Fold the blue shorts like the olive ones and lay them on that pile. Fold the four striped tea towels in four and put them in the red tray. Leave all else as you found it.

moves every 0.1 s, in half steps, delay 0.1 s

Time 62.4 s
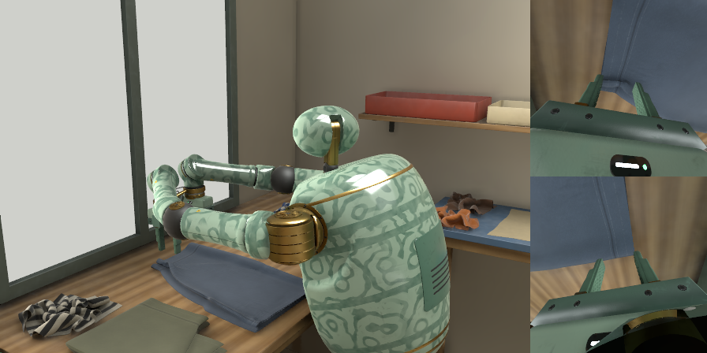C514 R446658674506600496418507556052e515611675 L428658648506600496582493443053e450611582

R490536500 L496536506
R498524500 L500524500
hold
hold
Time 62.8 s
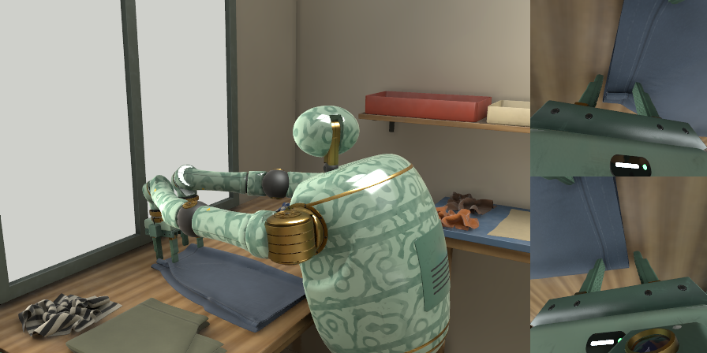C514 R443666674509599494418511556052e510611665 L426666649509599494582489444053e456613589

R500500500 L500498500
R500506500 L500506500
R500510500 L500510500
R500512500 L502514500
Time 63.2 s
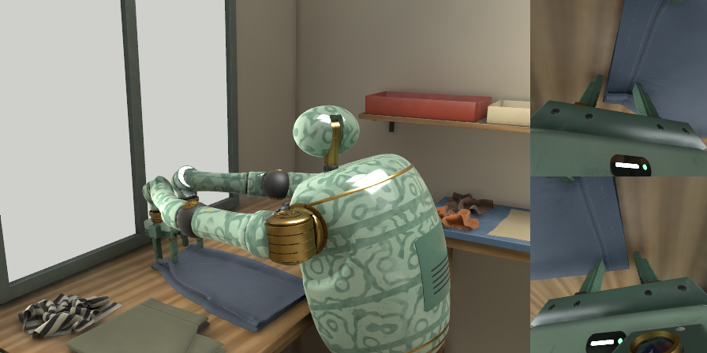C514 R443666674508599494418510556052e510612665 L426666649508599494582490444053e456613588

R500512498 L502512500
R502508498 L502508500
hold
hold
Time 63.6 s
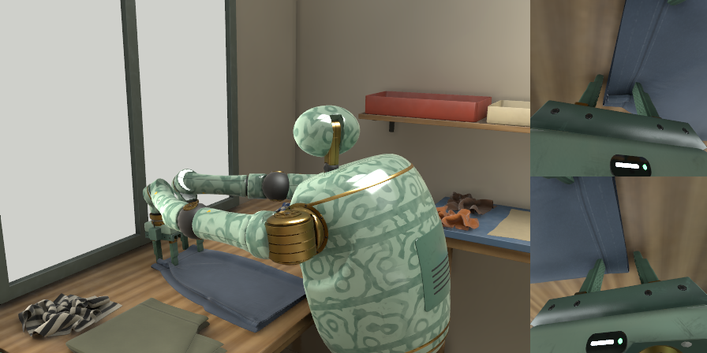C514 R443669674508599494418510556052e510613665 L426668649508600494582490444053e456614589

hold
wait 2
R498500500
hold
R498500500
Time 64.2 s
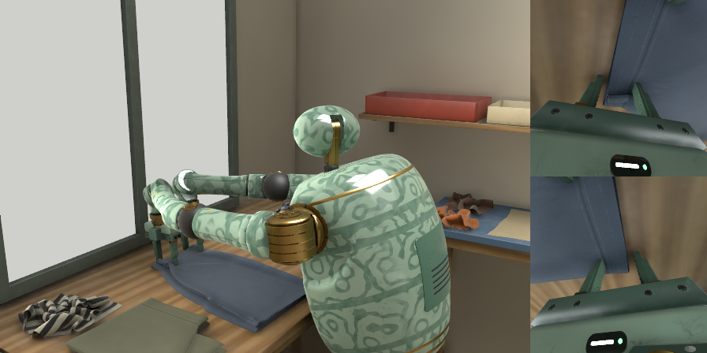C514 R443669674508599494418510556052e510613665 L426668649508600494582490444053e456614589

hold
hold
R500504500
R500510500 L502504500
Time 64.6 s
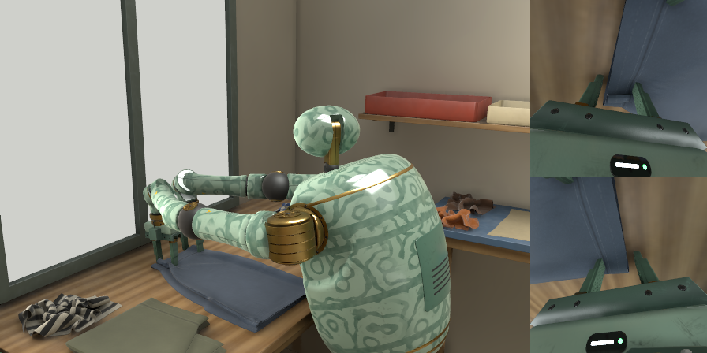C514 R443669674508599494418510556052e510613664 L426668649508600494582490444053e456614589

hold
hold
hold
R500504500500500500495 L504504498500500500494
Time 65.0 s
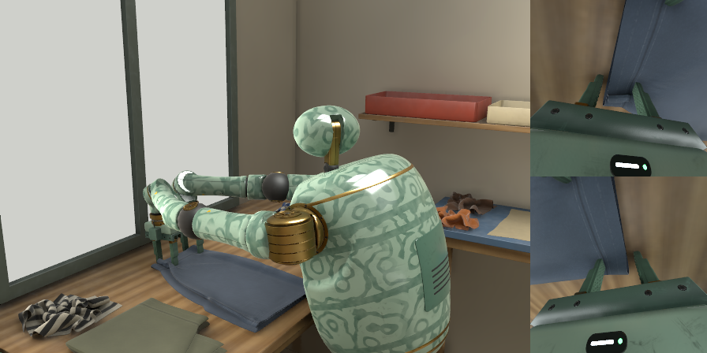C514 R443670674508599494418510556052e510613664 L426668649508600494582490444053e456614589

R502504498500500500489 L506504496500500498488
R504504498 L506504496
R506506498500500500494 L504506498498498498494
R506504496 L506504496
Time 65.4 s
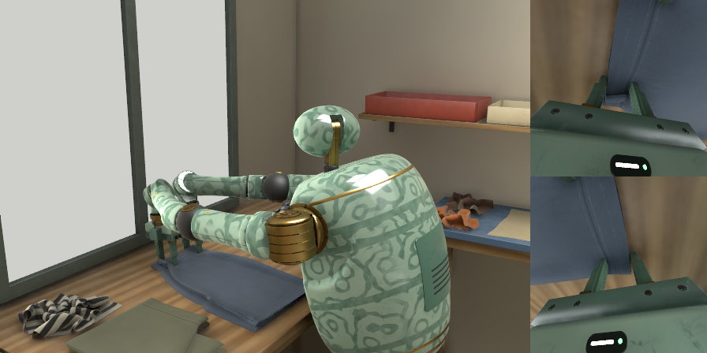C514 R444670674509599494418511556041e510614665 L427668649509599494582490444041e455615588

R504506498500500500495 L506504496500500500495
R506506498 L506506496
R506506498500500498494 L504506496500500500494
R506506498 L504506496
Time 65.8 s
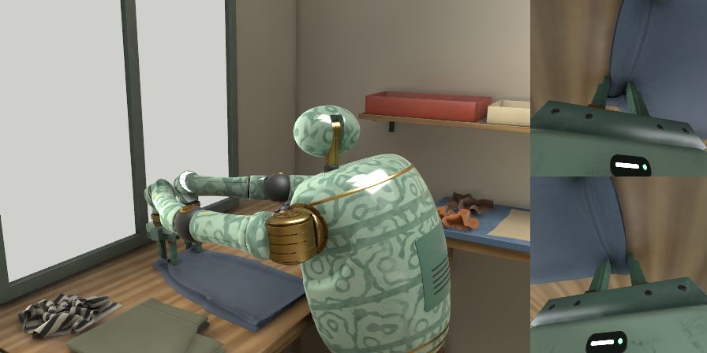C514 R445670673509599494418511556030e511615668 L428668648509599494582489444030e454615586

R504508498498500500495 L504508496498500498494
R506508498498500500500 L506506496
R504510498 L504508496
R504508498
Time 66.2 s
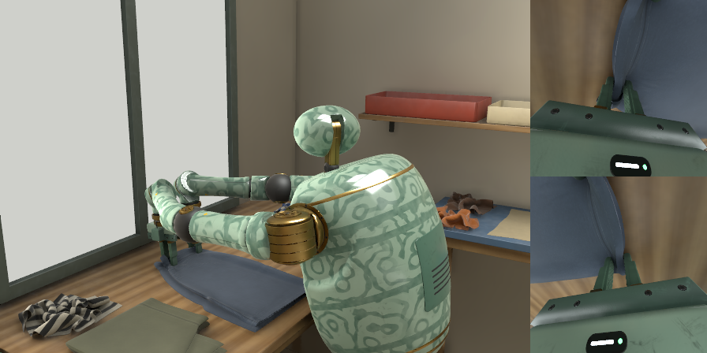C514 R446670673509599493418512556020e512615669 L429668648510599493582488444019e454615586

hold
hold
R504508498500500500490 L504506498500500500490
R506506498502500500490 L506506496500500502490
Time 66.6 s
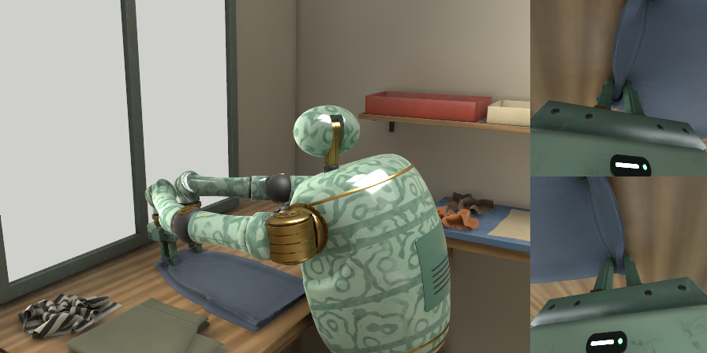C514 R446670672509599493418512556020e512616669 L429668647510599493582488444019e453616585

R506506498502500502494 L506506496502500502493
R506506498502500502494 L504506496502500502493
L504506496500500502494
L502508496498500500494
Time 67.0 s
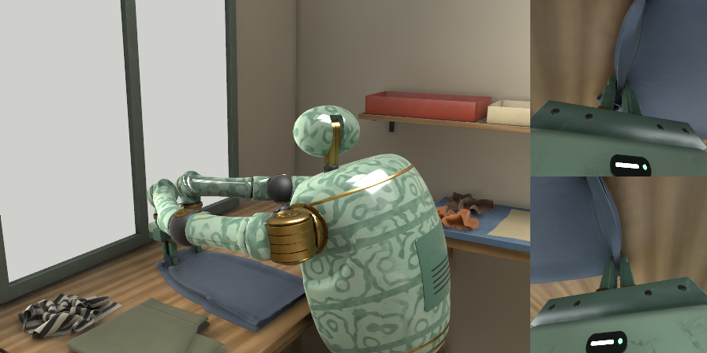C514 R446669672508599494418510556007e514617672 L430667647509599495582490444013e451616583

L500508498500500500494
L500506498500500500500
hold
hold
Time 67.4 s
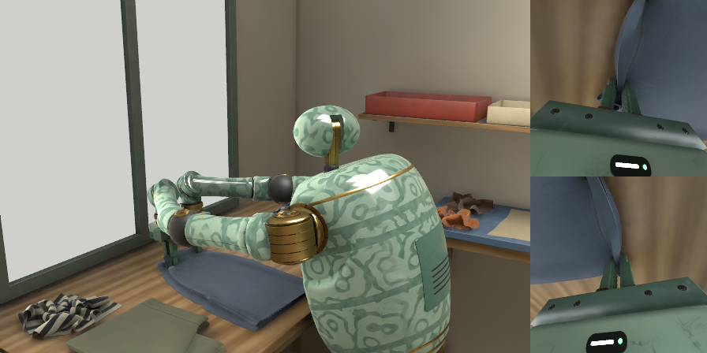C514 R447669672508600494418510556007e514617672 L430667647508600495582490444012e451617582

R512486494502500502500 L512488492500500502500
R524468487502500504500 L521470485502500504500
R529456483502500506500 L527458479504500506495
R529454481504500506500 L527454479504500506500
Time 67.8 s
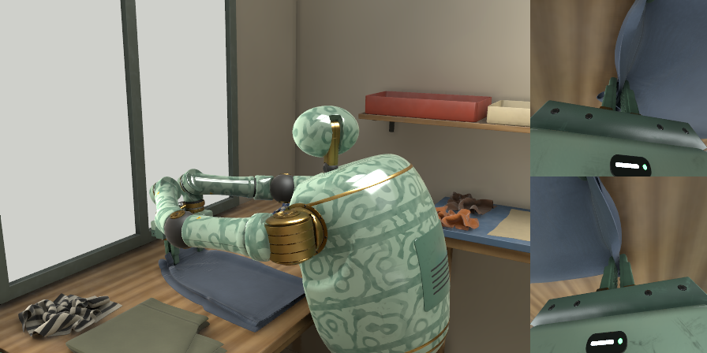C514 R449667670507600495418508556007e517617677 L432665646507600495582492444009e448616579

R533456479 L531454477
R539460477 L535456475500500502500
R541460477500500500500 L539458473500500502500
R541458475502500502500 L539458473
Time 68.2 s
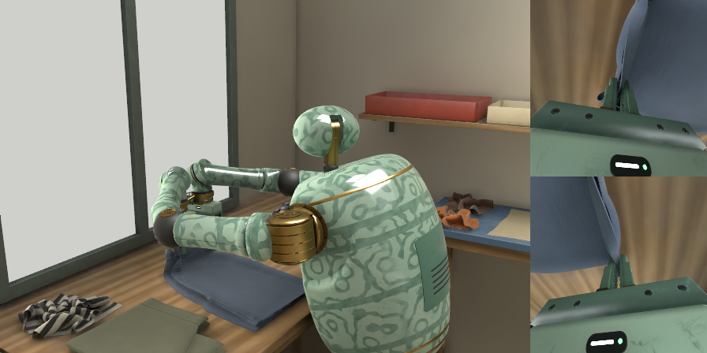C514 R455658666503600498417504556007e522614685 L438656641503600497582496443008e443612571

R541458475 L539458473502500502500
R539458475 L537458473
R539458475500502500500 L537456473
R541458475502502502500 L539456473500500502500
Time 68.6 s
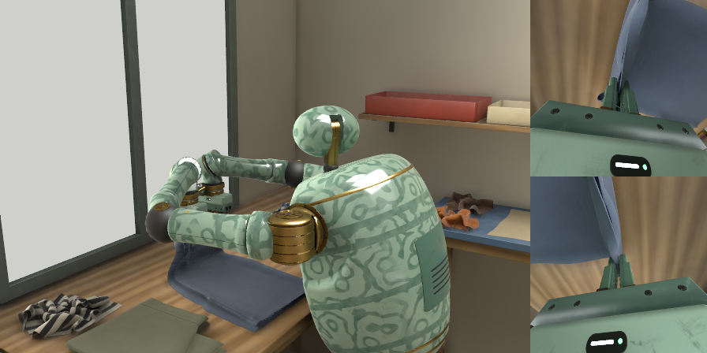C514 R463649661502600499417502556007e527608690 L446647636501600499582498443008e440606565

R541458475502500502500 L539458473
R537460477 L535460475
R523476485 L521474485500500500500
L508490494
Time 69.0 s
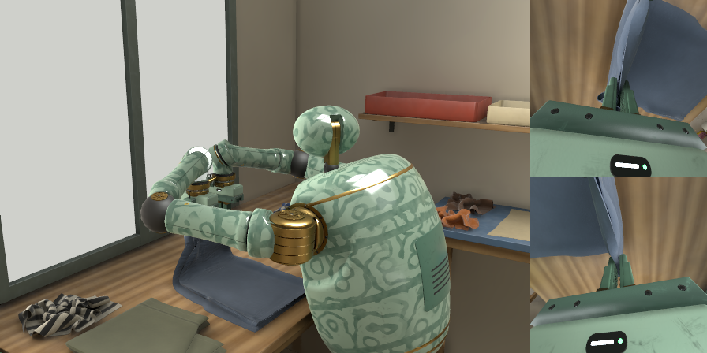C514 R471640655500600500417500556007e530601693 L454639631500600499582500443008e439599561

hold
R502498500500500500500
L502498498
hold
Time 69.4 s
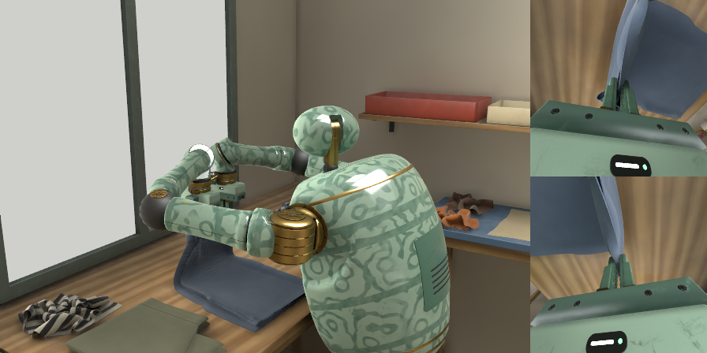C514 R472640655500600500417500556007e531600693 L455638630500600500582500443008e439598561

hold
hold
R520480487502500502500 L518478487502500504500
R535460477504500506500 L535460475504500506500
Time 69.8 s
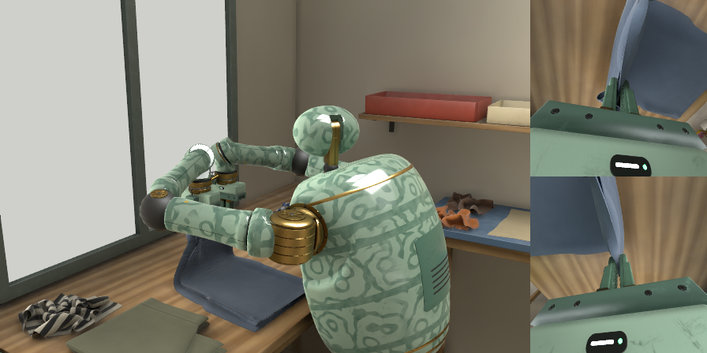C514 R472639655500600500417500556007e531600694 L455638630500600500582500443008e439598561

R545450470506500508500 L543448468506498508500
R545452470506500506500 L543450468504498506500
R543454470504500506500 L541452471504500506500
R545452470504500506500 L543452470504500506500
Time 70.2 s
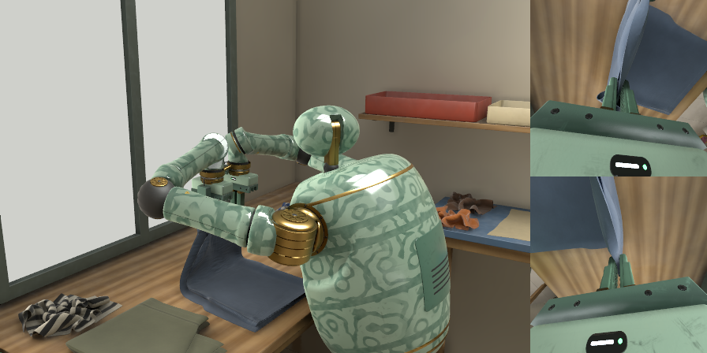C514 R480629649495600503417494556007e534591695 L464628624495600503583506444008e439589556

R545450470504500506500 L543450468504500508500
R545452470504500506500 L543450468504500508500
R545452470504500506500 L543450468504500506500
R541454473504500504500e514454490 L541452471502500506500
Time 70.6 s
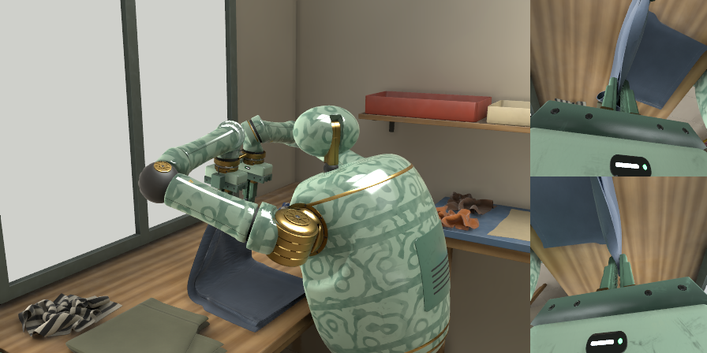C514 R489619642489599506418488556007e538581695 L473618617490599507582513444008e441579553

R527470483504500502500e508472492 L525468481
hold
L500498500500500500500
hold
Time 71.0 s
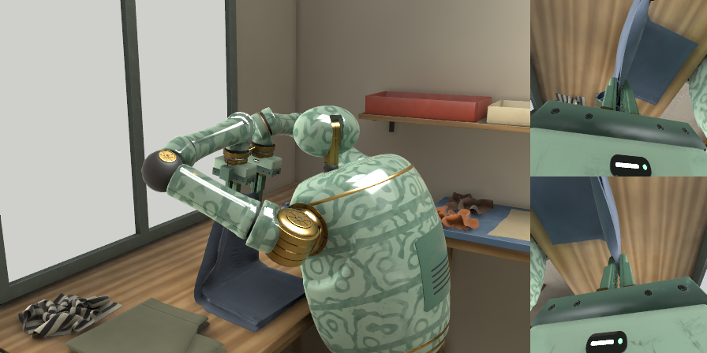C514 R494614639487599508418485556007e540574693 L477613614488599508582515444008e444572551

hold
hold
R498500500 L496498502 B499500500
R496500502 L494498502 B497500500
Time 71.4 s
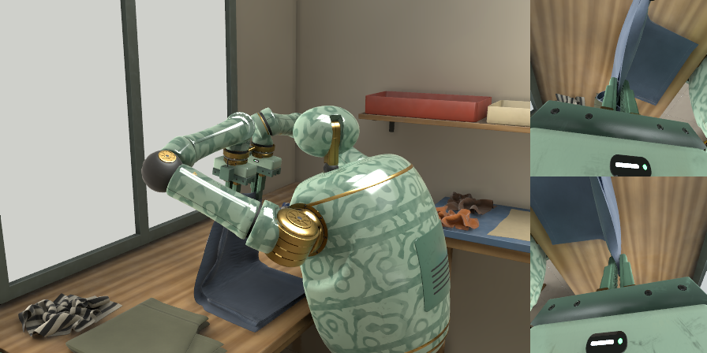C514 R494614639488599508418485556007e540575693 L477613614488599508582515444008e444572551

R494498504 L494498504 B496500500
R494498506 L492498504 B495500500
R490500508 L488498508 B494500500
R488500508 L488498508 B492500501
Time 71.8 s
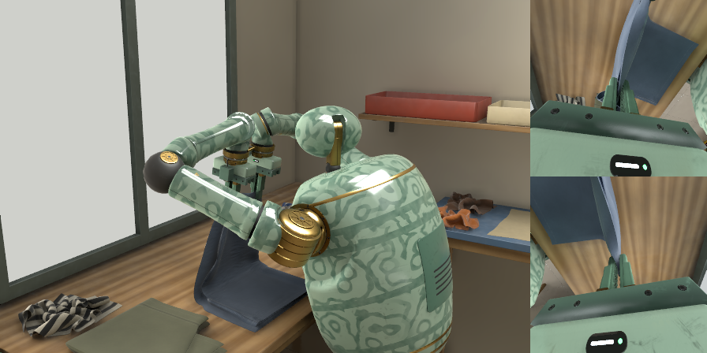C514 R494614639488599508418485555007e541575692 L477613614488599508582515444008e445573550

R488498508 L488498508 B491500501
R486498510 L484498509 B490500500
R482500513 L482500513 B489500500
R481500515500502500500 L481500515 B488500500
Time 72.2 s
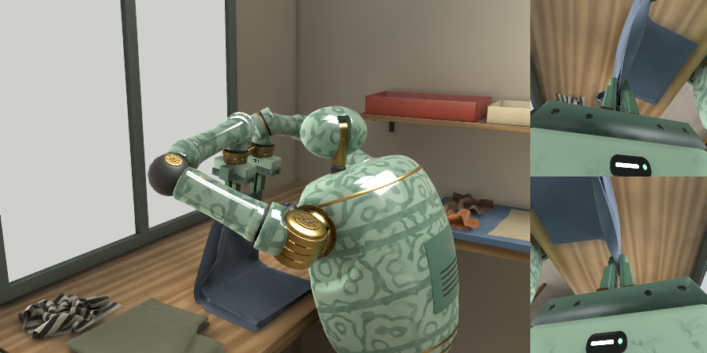C514 R494614639488599508418486555007e543576690 L477613614488599508582514444008e447574548

R481498515 L480498513 B487500501
R481498517 L479498515 B486500501
R481498517 L479498515 B486499501
R477498517 L477498517e496516512 B485499500
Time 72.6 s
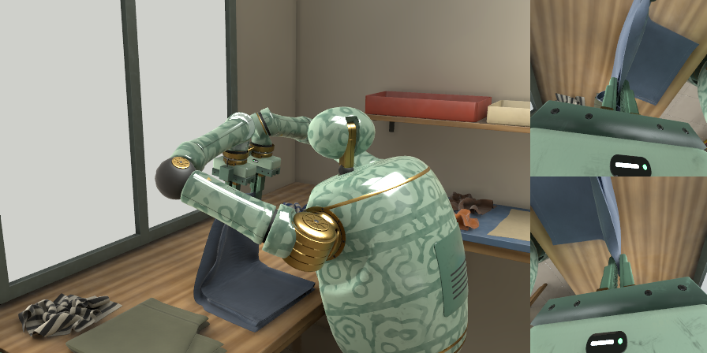C514 R494614639488599508418486556007e547577687 L477613614488599508582514444008e452575547

R475498519 L475498517e496516512 B484500500
R475498519 L475498517 B484500500
R475498517 L475498517 B484500501
R475498519 L473498521 B483500501
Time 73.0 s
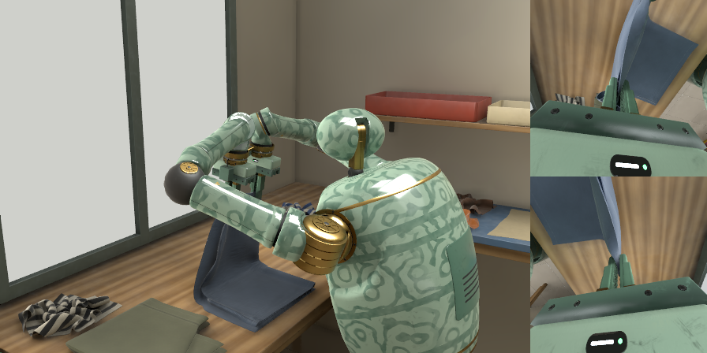C514 R493614639488599508418486556007e550579683 L477613614488599508582514444008e457578545

R475498519 L473498519 B482500501
R475498519 L473498517 B482500501
R473498521 L473498519500502502500 B482500500
R473498521e488518496 L473498521 B483500500
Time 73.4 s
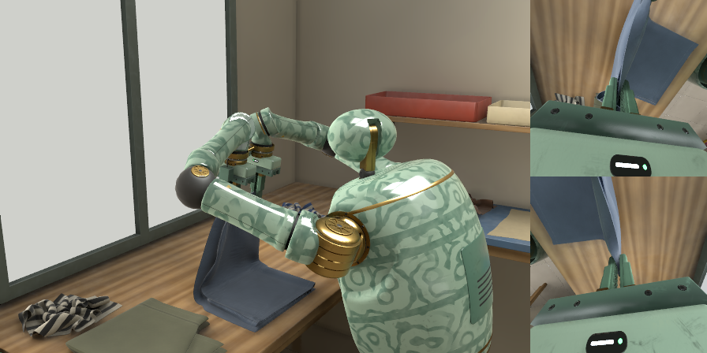C514 R494614639488599508418486556007e554581678 L477613614488599508582514445008e463579543

R475498519e486518494 L475498519 B483500501
R475500519e490510494 L475498519 B483500501
R475498517e490506492 L473498517 B483500500
R477498517 L475498517 B484499500
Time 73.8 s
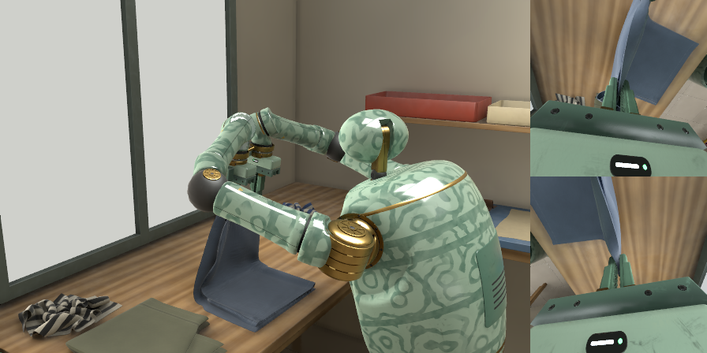C514 R494614639488599508418486556007e557583672 L477613614488599508582514444008e470581542

R477498517 L477500517 B485499501
R477498519 L477500517 B485500501
R479496515 L479498515 B486500500
R480498513502502502500 L480498513 B486500500
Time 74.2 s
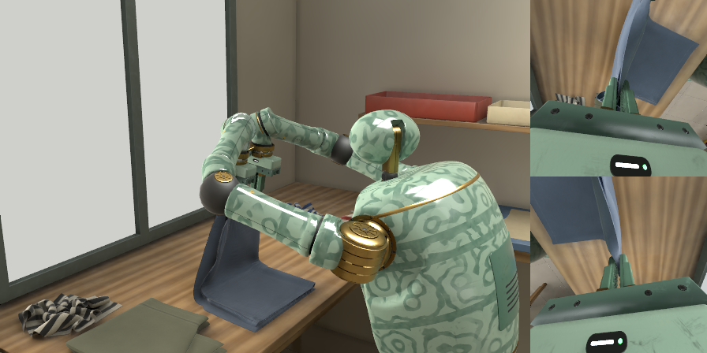C514 R494614639488599508418486555007e560585667 L477613614488599508582514444008e476582542

R482498515 L481498515 B487500501
R482498513 L482498513 B488500501
R484498511 L484498511 B490500500
R486498512 L486498510 B490500500
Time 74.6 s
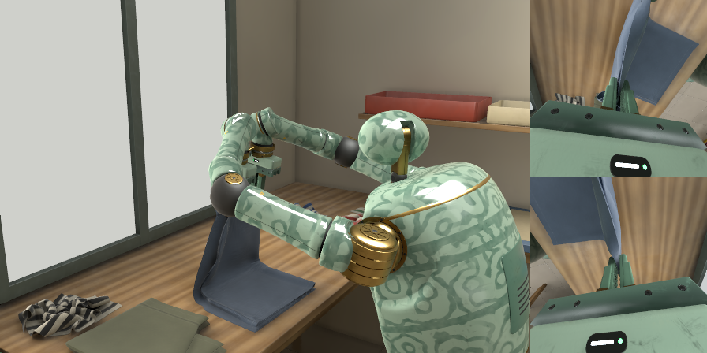C514 R494614639488599508418485556007e562585662 L477613614488599508582514444008e482583542

R488498510 L486498510 B491500500
R490498506 L488496506 B492500501
R492498506 L492498504 B494500500
R492498506 L494498504 B495500500
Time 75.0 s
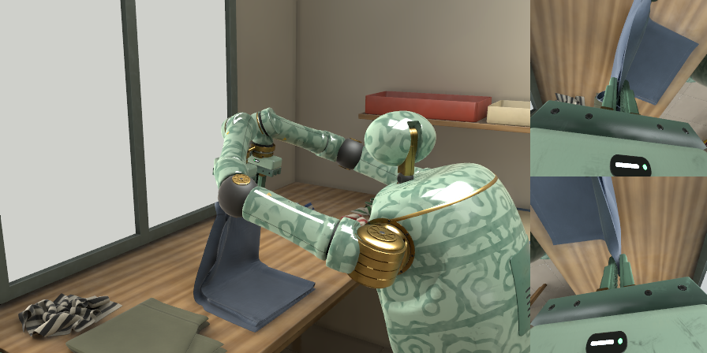C514 R494615639488599508418485556007e564586658 L477613614488599508582514444008e486584542

R496498504 L496498504 B497500500
R498498502 L496498502 B498500500
L498498500
hold
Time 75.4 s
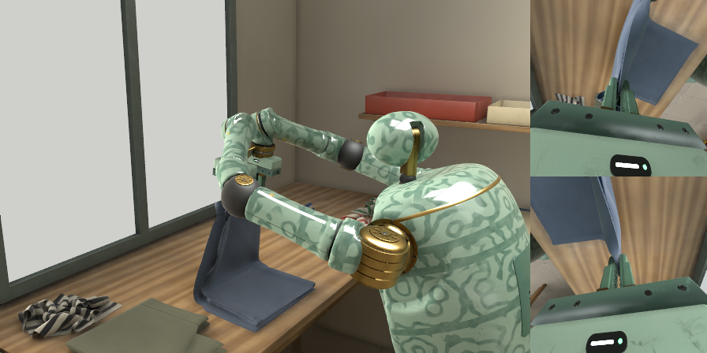C514 R494615639488599508418485556007e564586656 L477613614488599508582514444008e487584542

hold
hold
R504502498 L504502498
R520518487502500502500 L519518485502500502500
R535538475504500506500 L535536475504500506500
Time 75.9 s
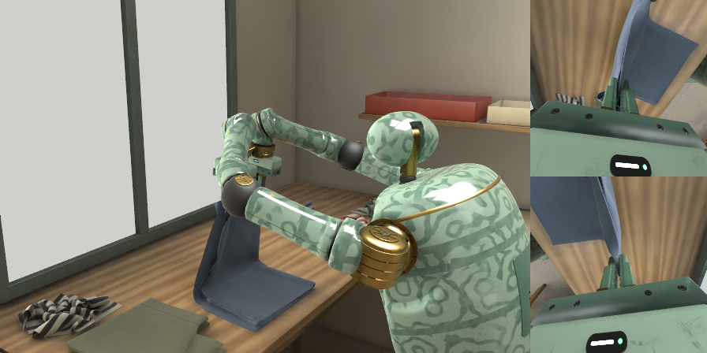C514 R494615639488599508418485556007e564586656 L477613614488599508582515444008e487584542

R543546468504500508500 L543546468504500508500
R545548468504500508500 L545548466504500508500
R545548468504500506500 L545548466504500506500
R545548466504500506500 L545546466504500506500
